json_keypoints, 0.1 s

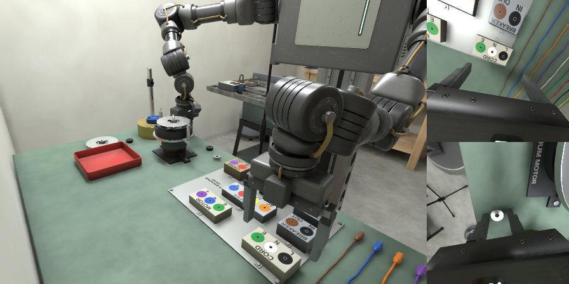R 329 -421 872, 0 0 -100, 100 5 0, 40. L 640 153 959, 0 0 -100, 0 100 0, 110. Base. Camera 956 277 1253, -69 -60 -40, -67 74 3
{"right": {"points": [328.6, -420.4, 992.0, 298.9, -422.0, 872.0, 358.6, -419.1, 872.1]}, "left": {"points": [640.5, 153.5, 1079.3, 640.4, 218.5, 959.3, 640.4, 88.5, 959.3]}, "base": [0.0, 0.0, 0.000]}

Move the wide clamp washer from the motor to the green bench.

{"right": {"points": [327.3, -420.4, 993.8, 297.5, -422.1, 873.8, 357.5, -419.1, 873.9]}, "left": {"points": [640.4, 153.3, 1079.4, 640.4, 218.3, 959.4, 640.4, 88.3, 959.4]}, "base": [-0.2, 0.0, 0.000]}
